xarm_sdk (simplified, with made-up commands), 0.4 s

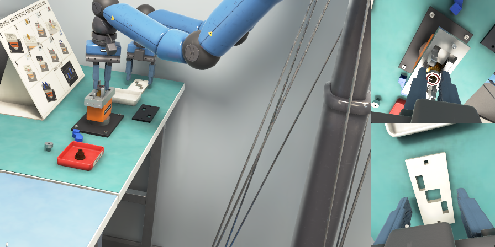R 529 -360 894, 0 0 -100, 100 -1 0, 68. L 558 0 985, 0 0 -100, -94 -34 0, 20. Base. Camera 120 1462 1541, 11 -91 -39, -98 -17 12
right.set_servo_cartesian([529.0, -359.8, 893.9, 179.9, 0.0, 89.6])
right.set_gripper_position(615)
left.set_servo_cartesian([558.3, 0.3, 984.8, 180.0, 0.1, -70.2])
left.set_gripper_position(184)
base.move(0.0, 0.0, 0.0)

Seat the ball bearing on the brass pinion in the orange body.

right.set_servo_cartesian([529.3, -360.1, 887.8, 180.1, 0.0, 89.6])
left.set_servo_cartesian([559.4, 0.5, 981.9, 180.0, 0.1, -70.2])
left.set_gripper_position(0)
base.move(0.0, -0.1, 0.0)
